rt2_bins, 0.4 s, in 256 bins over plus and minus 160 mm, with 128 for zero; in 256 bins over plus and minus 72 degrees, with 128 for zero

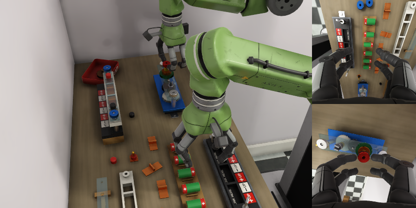R 407 -246 109, 0 0 -100, 21 -98 0, 29, tips 19 -22 131, 18 23 130, -18 22 130, -18 -22 131. L 426 165 150, 0 0 -100, 100 0 0, 55, tips 18 36 146, 18 -36 146, -18 -36 147, -18 36 146. Base. Camera 587 585 683, -11 -74 -66, -98 17 -3

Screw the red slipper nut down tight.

0 128 129 128 128 128 126 214 128 133 128 128 124 128 128 124 129 128 132 129 128 128 128 128 128 128 142 128 128 128 128 128 128 128 128 128 128 128 128 128 128 128
